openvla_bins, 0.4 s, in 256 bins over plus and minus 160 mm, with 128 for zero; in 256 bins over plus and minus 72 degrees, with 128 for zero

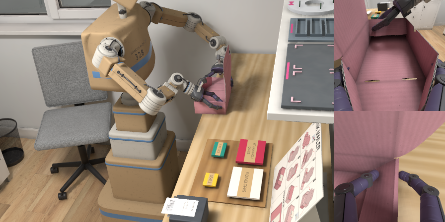R 250 -32 2074, 89 45 11, -17 54 -83, 34, tips 0 -27 146, 0 23 147. L 257 -138 2257, -22 76 -62, -96 -5 28, 126, tips 0 82 141, 0 -78 143. Base. Camera 1140, -11 -84 -53

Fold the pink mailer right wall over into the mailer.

128 135 126 128 129 129 49 128 128 128 128 124 128 128 128 128 128 128 128 254 128 128 128 128 128 128 128 128 128
